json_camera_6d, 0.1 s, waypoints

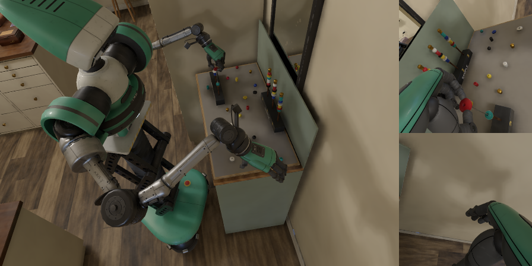R 193 109 783, 14 60 78, 96 10 -25, 96, tips 15 -12 123, 21 106 124, 4 106 125, -13 107 122, -28 104 102. L 89 -322 1300, 16 62 77, -74 -44 51, 10, tips 17 -28 106, 18 -61 108, 7 -44 69, -10 -41 62, -21 -40 56. Base. Camera 1865, -14 -60 -78
{"right": {"position": [0.193, 0.109, 0.783], "rotation": [0.229, -0.791, 0.567, 0.963, 0.098, -0.252], "gripper": 0.096, "thumb": [0.015, -0.012, 0.123], "index": [0.021, 0.106, 0.124], "middle": [0.004, 0.106, 0.125], "ring": [-0.013, 0.107, 0.122], "little": [-0.028, 0.104, 0.102]}, "left": {"position": [0.089, -0.322, 1.300], "rotation": [-0.656, 0.649, -0.385, -0.737, -0.440, 0.514], "gripper": 0.010, "thumb": [0.017, -0.028, 0.106], "index": [0.018, -0.061, 0.108], "middle": [0.007, -0.044, 0.069], "ring": [-0.010, -0.041, 0.062], "little": [-0.021, -0.040, 0.056]}, "base": [0.000, 0.000, 0.000]}

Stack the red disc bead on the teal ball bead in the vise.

{"right": {"position": [0.193, 0.109, 0.783], "rotation": [0.229, -0.791, 0.567, 0.963, 0.098, -0.252], "gripper": 0.096, "thumb": [0.015, -0.012, 0.123], "index": [0.021, 0.106, 0.124], "middle": [0.004, 0.106, 0.125], "ring": [-0.013, 0.107, 0.122], "little": [-0.028, 0.104, 0.102]}, "left": {"position": [0.090, -0.317, 1.306], "rotation": [-0.653, 0.650, -0.389, -0.739, -0.435, 0.514], "gripper": 0.008, "thumb": [0.017, -0.028, 0.106], "index": [0.018, -0.059, 0.107], "middle": [0.006, -0.044, 0.070], "ring": [-0.011, -0.041, 0.062], "little": [-0.021, -0.040, 0.056]}, "base": [0.000, 0.000, 0.000]}
